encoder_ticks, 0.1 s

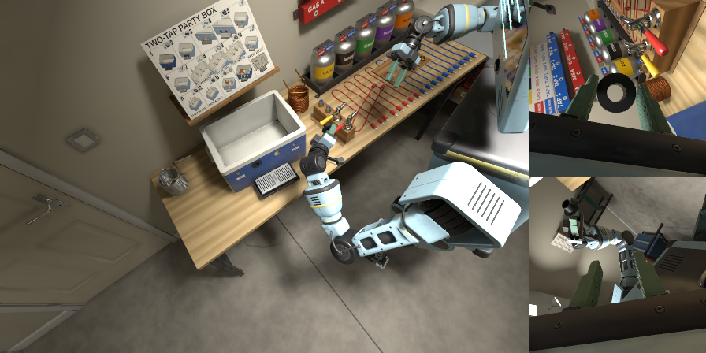R joints 97 73 -85 117 -33 58 61, 366 -185 341, -11 89 -44, -63 -40 -66, 42. L joints 34 30 -17 115 85 -64 24, 457 94 264, 28 -91 -30, 37 39 -85, 49. Torso joints 498. Base. Camera 151 642 1079, 41 -26 -87, -74 -65 -16
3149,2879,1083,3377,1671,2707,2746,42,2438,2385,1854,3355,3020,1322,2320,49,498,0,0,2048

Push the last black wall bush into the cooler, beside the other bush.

3149,2879,1083,3377,1671,2707,2747,42,2419,2428,1906,3308,3046,1328,2267,39,498,0,0,2048
